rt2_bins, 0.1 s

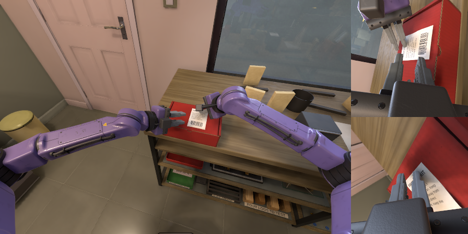R 625 -121 880, 61 33 -73, -64 -34 -69, 13. L 532 -21 917, 47 -80 -38, -49 13 -86, 23. Base. Head 0 46. Camera 130 0 1338, 70 0 -72, 0 -100 0

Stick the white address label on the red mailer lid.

0 128 128 128 128 128 128 220 122 140 139 128 128 127 84 128 128 128 128 128
